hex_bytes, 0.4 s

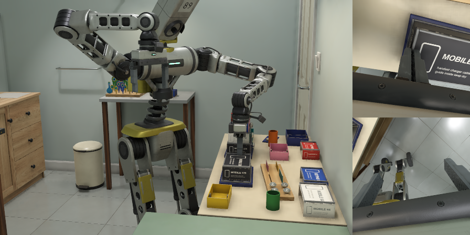R -89 202 1368, 0 100 0, -78 0 -62, 110. L 244 501 1581, -1 100 -5, -19 -5 -98, 3. Base. Camera 577, 0 22 98, 100 2 0

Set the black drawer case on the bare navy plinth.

80080080080080080000080781C81385B7FE801FFF800800800
